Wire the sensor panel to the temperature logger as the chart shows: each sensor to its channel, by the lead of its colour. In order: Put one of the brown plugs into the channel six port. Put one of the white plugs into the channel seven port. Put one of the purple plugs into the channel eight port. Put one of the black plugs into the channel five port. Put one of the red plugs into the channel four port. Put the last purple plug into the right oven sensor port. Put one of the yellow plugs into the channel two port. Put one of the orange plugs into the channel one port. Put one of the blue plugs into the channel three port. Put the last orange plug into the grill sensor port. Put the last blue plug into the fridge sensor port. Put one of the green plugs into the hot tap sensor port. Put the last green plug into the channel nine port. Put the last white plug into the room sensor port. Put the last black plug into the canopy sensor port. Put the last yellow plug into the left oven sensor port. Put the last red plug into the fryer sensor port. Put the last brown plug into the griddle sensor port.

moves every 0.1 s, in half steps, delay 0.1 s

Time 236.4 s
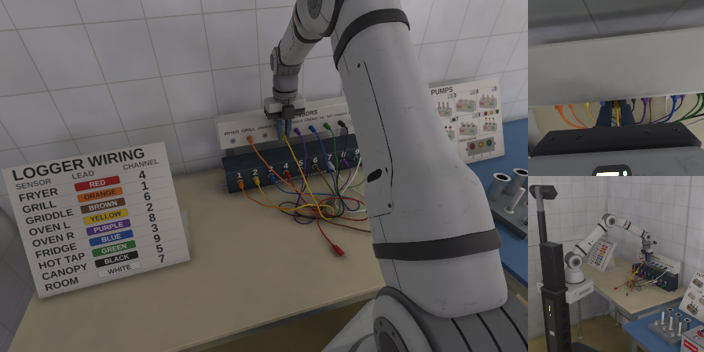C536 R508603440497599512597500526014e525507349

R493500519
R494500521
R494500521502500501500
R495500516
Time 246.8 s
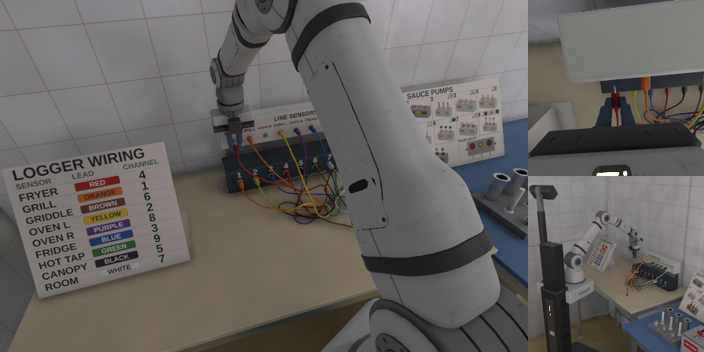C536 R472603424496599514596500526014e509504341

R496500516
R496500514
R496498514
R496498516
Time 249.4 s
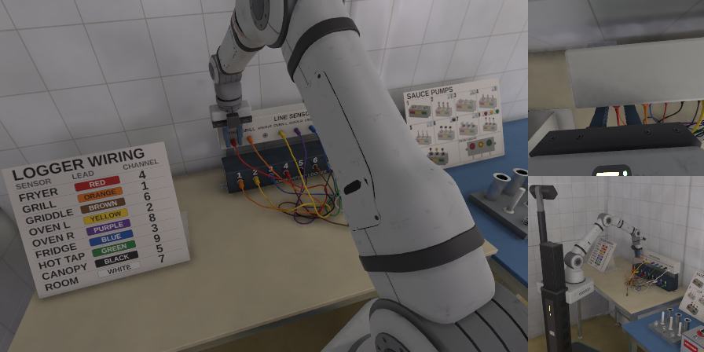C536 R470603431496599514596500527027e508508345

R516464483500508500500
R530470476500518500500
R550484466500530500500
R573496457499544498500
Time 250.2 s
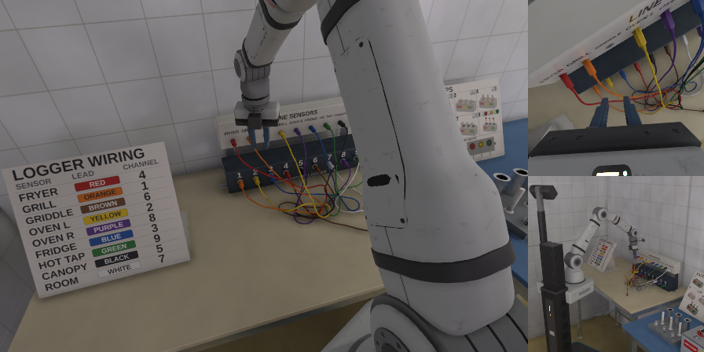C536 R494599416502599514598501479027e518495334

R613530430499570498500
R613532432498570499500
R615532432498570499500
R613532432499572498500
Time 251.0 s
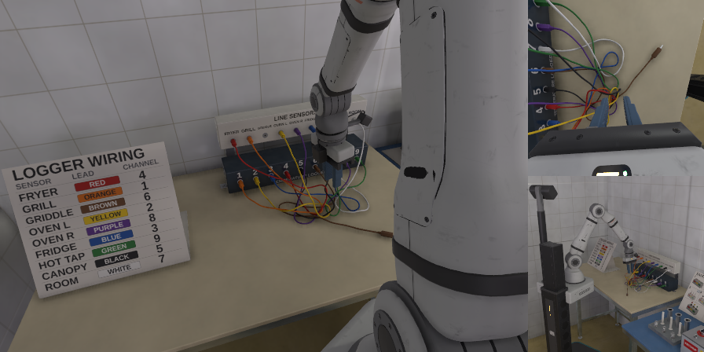C536 R541613389513599505535501406027e535486324

R607542434498568499500
R602550436499566498500
R588556446499558498500
R568556456499546498500
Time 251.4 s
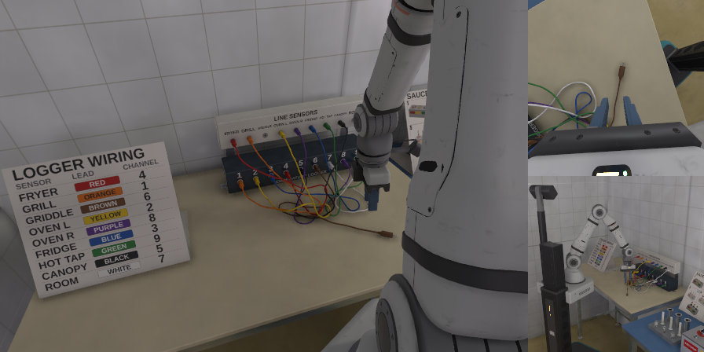C536 R564624374513599498483500401027e548488326

R546550471500530500500
R526540484500518500500
R512526492
R504512499499502498500
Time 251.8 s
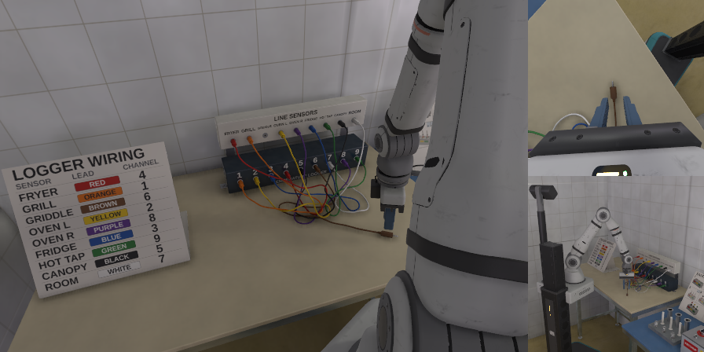C536 R571632370513599496468500405027e553492332

hold
hold
hold
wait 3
R503514503
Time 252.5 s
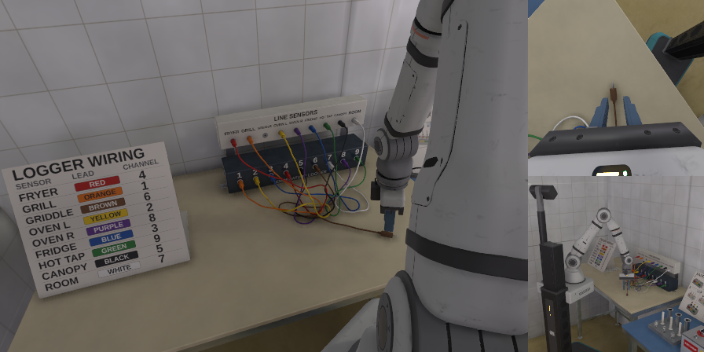C536 R571633370513599496468500405027e553492332

R504528505500502500500
R504540507
R502542506
R501536502
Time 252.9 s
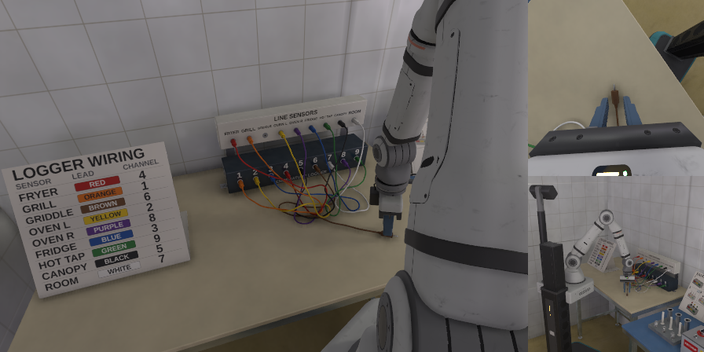C536 R572639371513599495467500406027e554495336

R500526500
R500514500
hold
hold
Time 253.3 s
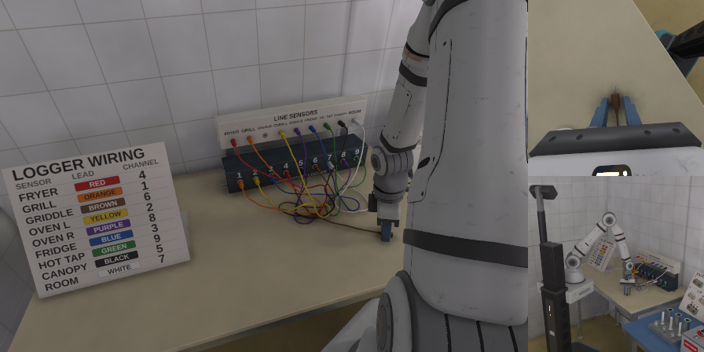C536 R572644372513599495467500406027e556499341

hold
R500498500500500500473
hold
hold
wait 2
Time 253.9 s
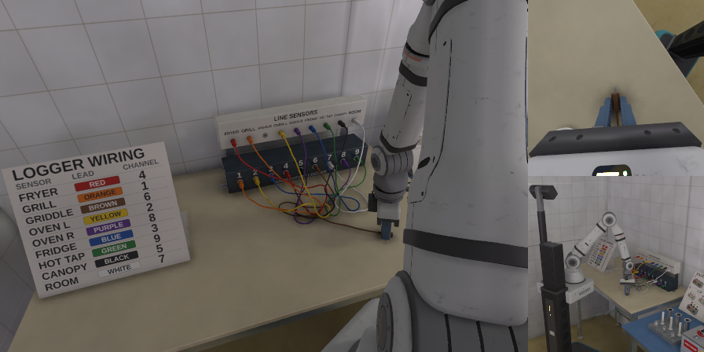C536 R572643372513599495467500406014e556499341

hold
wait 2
R495480504500496500500
R490458507500492500500
R475436520500480500500
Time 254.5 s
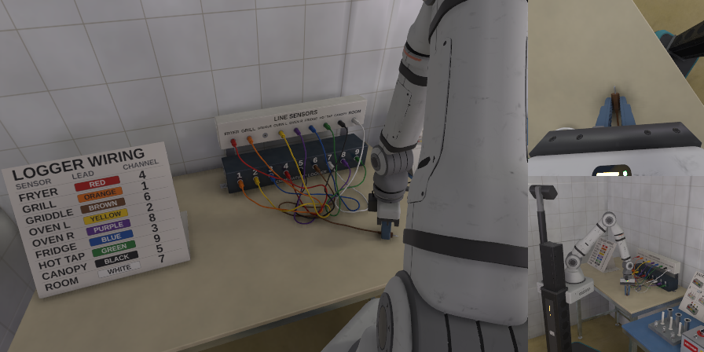C536 R572642372513599495468500405014e555499340

R460426533500466500500
R445414546500452500500
R434408551501446502500
R428410558501438502500
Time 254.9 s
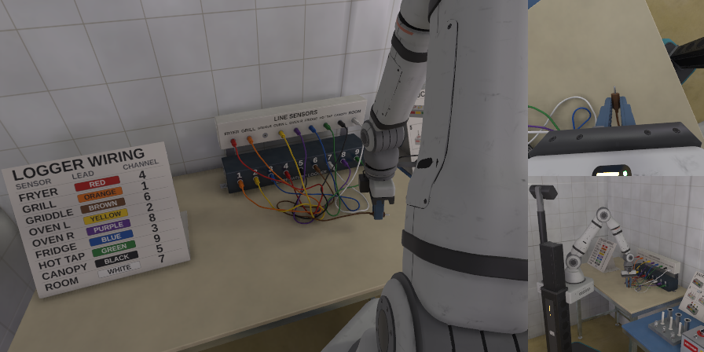C536 R564627378514599499490500401014e548490331

R421420564499434502500
R415436570498428501500
R409448574500424500500
R405460573501420502500
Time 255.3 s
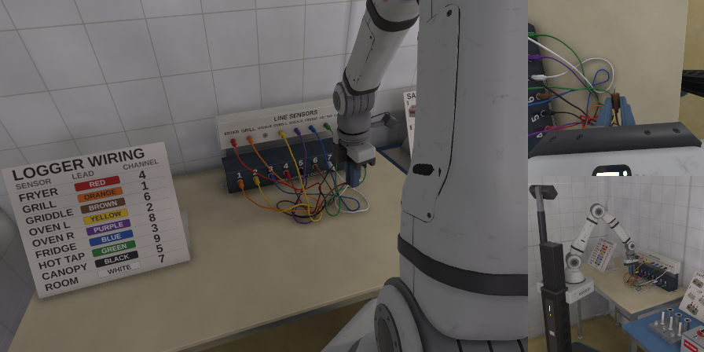C536 R548611390513599505535500406014e539486323

R406466575501420502500
R406470575501420502500
R406472575501420502500
R405476573501420502500
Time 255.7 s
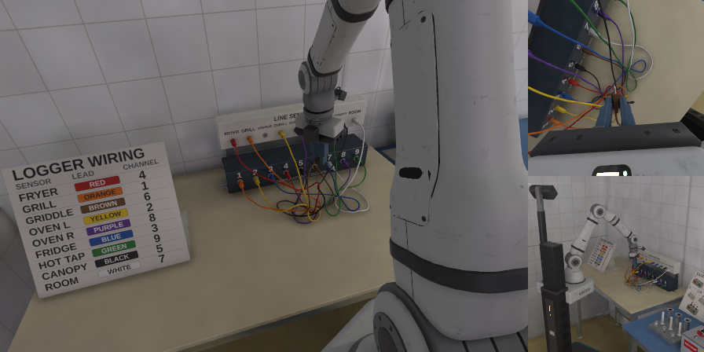C536 R526602407508599511584499446014e531489328

R405478573501420502500
R409484572501424502500
R416494567501430502500
R432508558501440502500
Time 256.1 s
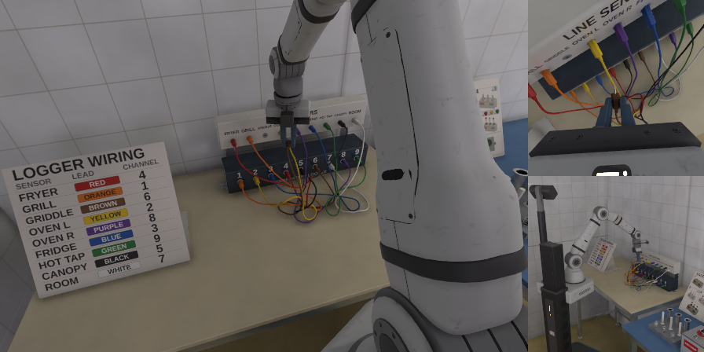C536 R506598421501599513600500498014e524495336

R449520547501454502500
R470526532500474500500
R486524521502488499500
R495514510
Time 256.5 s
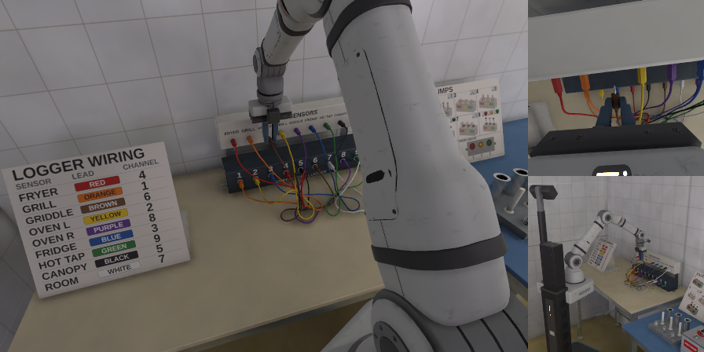C536 R497602430497599512597500525014e521501343

hold
hold
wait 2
R502500499
hold
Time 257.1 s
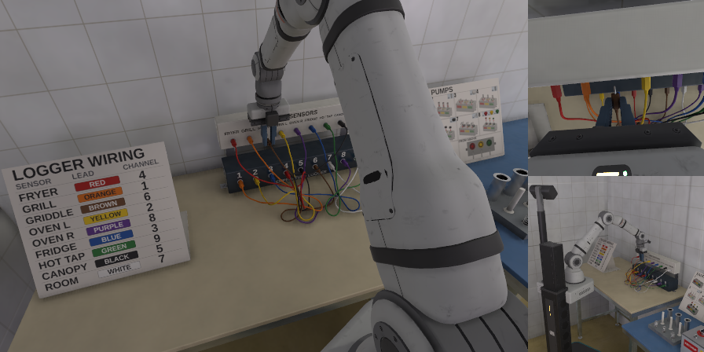C536 R497603431497599513597500526014e520502344

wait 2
R500498508
R498498515498498501500
R498498520
R497498518
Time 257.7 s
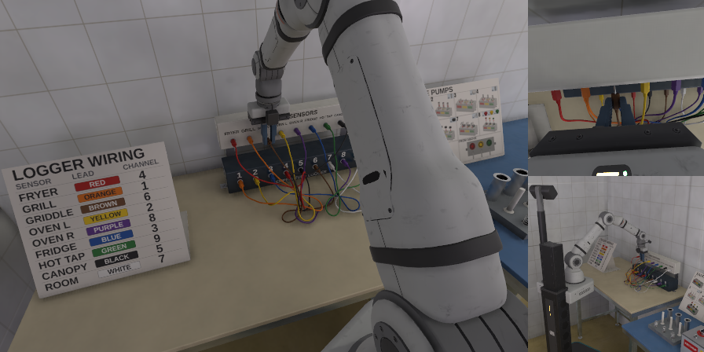C536 R497603433497599512596500527014e520503345

R498500513
R498500513
R496500516
R496498516
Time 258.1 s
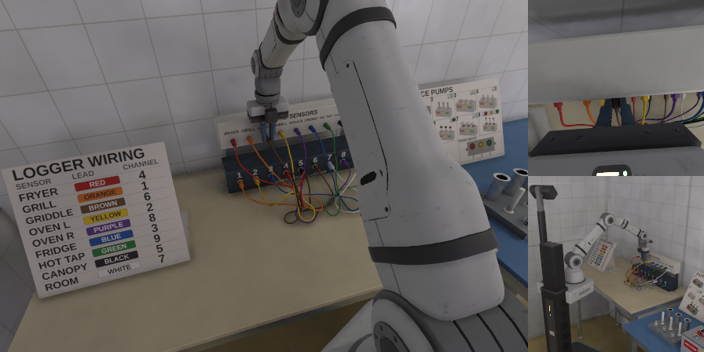C536 R496603435497599512596500527014e520506347

R496502520
R494500523
R496500520
R496502522504500501500
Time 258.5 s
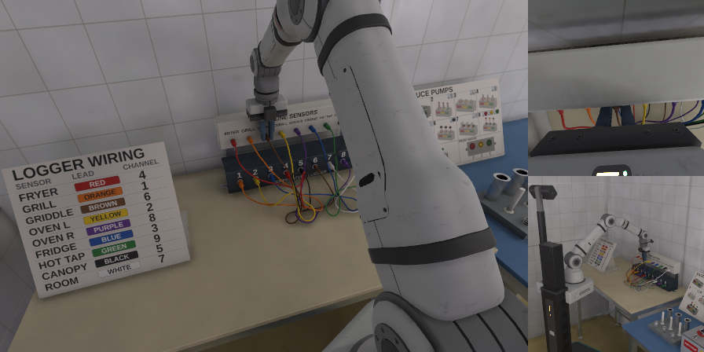C536 R495603438497599511596500527014e519508349

hold
R498500513
R498500507
R501500502
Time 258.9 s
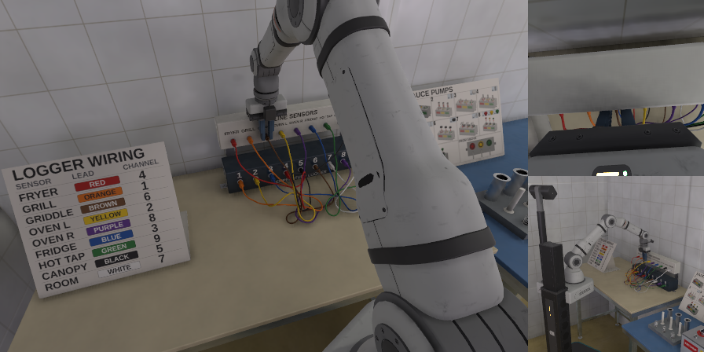C536 R495603438497599512596500527014e519509350

R502500499
R501500498
hold
R501500496
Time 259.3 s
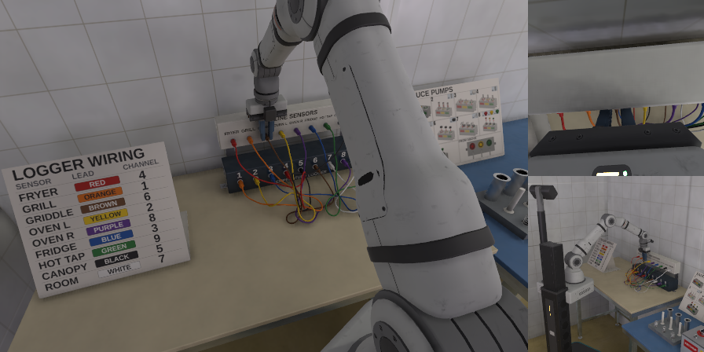C536 R495603439496599513596500527014e520508349

hold
hold
R501500496498500501527
hold
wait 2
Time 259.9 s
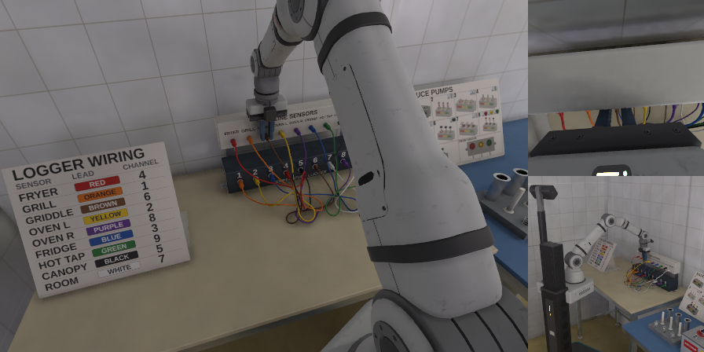C536 R495603438496599513596500527020e520507349

hold
hold
R503488497
R506470492
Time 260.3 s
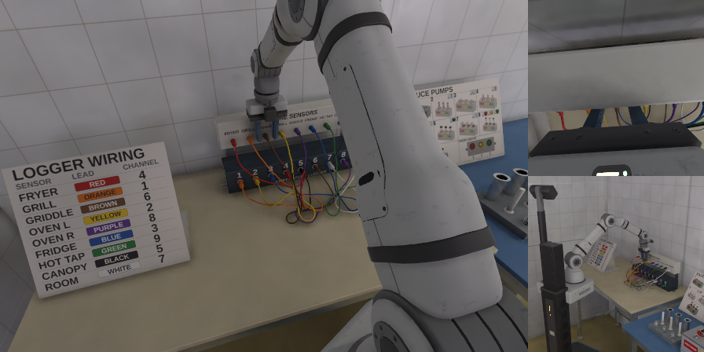C536 R495603438496599513596500527041e520507349

R513452479502500499500
R523446466506500500500
R539442450511500503500
R554436436514500504500
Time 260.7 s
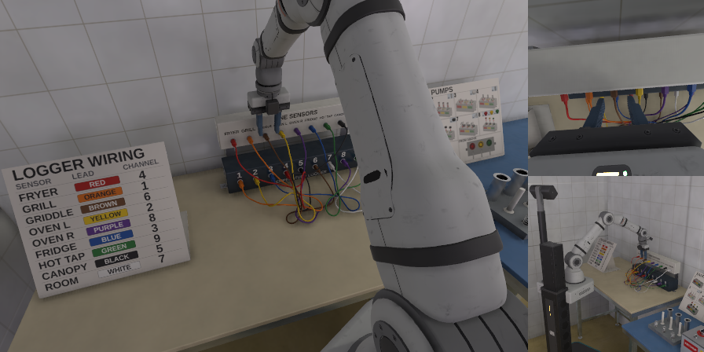C536 R498595434496599515596500527041e522501343

R561430427516502504500
R564428422516502504500
R560434428514502504500
R551442441511500503500
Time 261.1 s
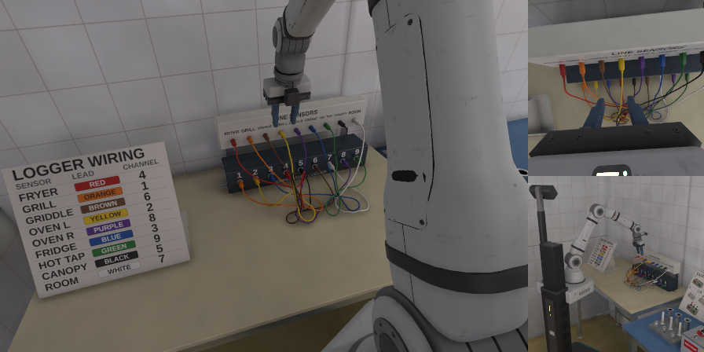C536 R510582420493596526596500526041e530486323

R537454457509500502500
R523466474504500501500
R510480486502500501500
R505492494
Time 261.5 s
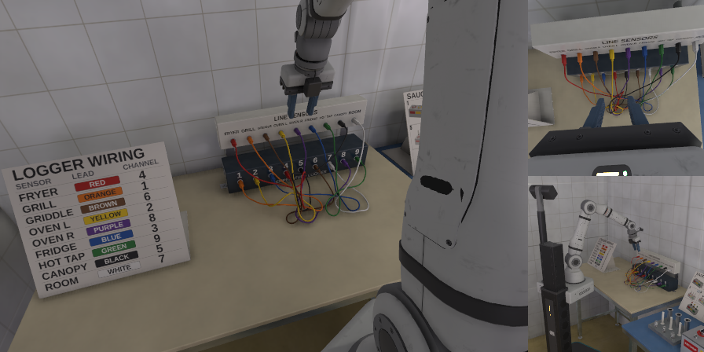C536 R518572411491594532597500526041e534479308

R502498499
hold
hold
hold
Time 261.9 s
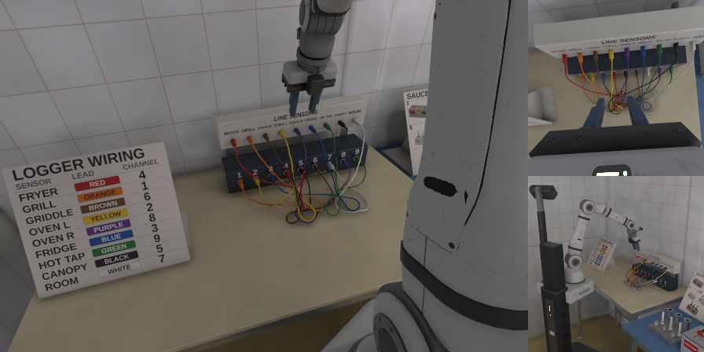C536 R519571410491594533596500526041e535479306

hold
hold
hold
hold
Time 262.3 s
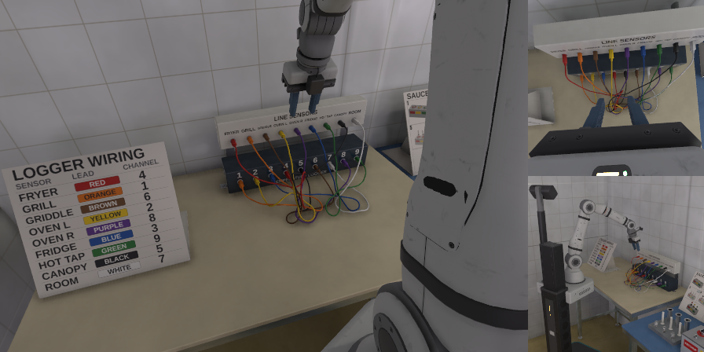C536 R519571410491594533596500526041e535479307

hold
hold
hold
hold
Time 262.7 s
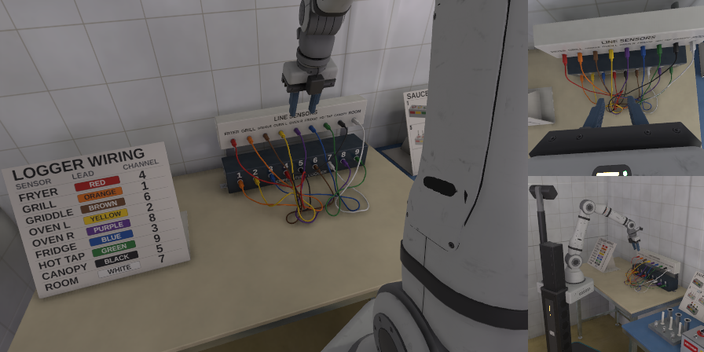C536 R519571410491594533596500526041e535479307

done
